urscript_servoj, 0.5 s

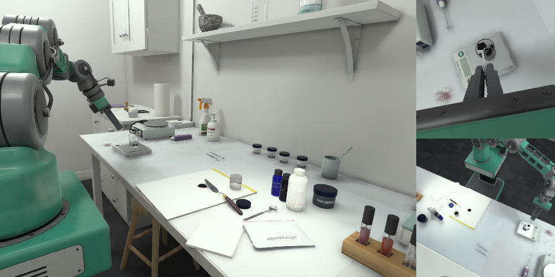R joints -75 57 3 47 51 49 38, 424 592 127, 54 3 -84, -13 -98 -12, 8. Torso joints 446. Camera 84 -476 348, 59 77 -24, 80 -60 4
servoj([-1.3021, 0.9939, 0.0610, 0.8226, 0.8870, 0.8475, 0.6680])
rq_move(238)
set_torso([0.446])

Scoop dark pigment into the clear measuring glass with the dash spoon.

servoj([-1.1815, 0.7725, 0.1831, 0.9807, 0.4853, 0.8372, 0.9665])
rq_move(255)
